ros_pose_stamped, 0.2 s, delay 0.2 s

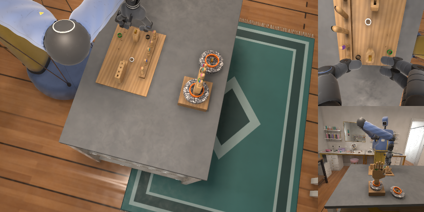R 634 -81 934, -2 0 -100, -100 8 2, 45, tips 0 -34 159, 15 33 160, -15 33 160. Base. Camera 884 -808 2147, -5 29 -96, 98 20 1
pose: {position: {x: 0.6336, y: -0.0811, z: 0.9335}, orientation: {x: 0.677, y: -0.736, z: -0.009, w: 0.007}}
gripper: {position: 0.0448}
thumb: {thumb_x: 0.0000, thumb_y: -0.0343, thumb_z: 0.1587}
index: {index_x: 0.0152, index_y: 0.0330, index_z: 0.1598}
middle: {middle_x: -0.0152, middle_y: 0.0331, middle_z: 0.1597}
base: {forward: 0.0000, left: 0.0000, turn_left: 0.000}

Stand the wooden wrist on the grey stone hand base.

pose: {position: {x: 0.6360, y: -0.0824, z: 0.8866}, orientation: {x: 0.677, y: -0.736, z: -0.009, w: 0.006}}
gripper: {position: 0.0377}
thumb: {thumb_x: 0.0000, thumb_y: -0.0283, thumb_z: 0.1587}
index: {index_x: 0.0152, index_y: 0.0290, index_z: 0.1598}
middle: {middle_x: -0.0152, middle_y: 0.0291, middle_z: 0.1597}
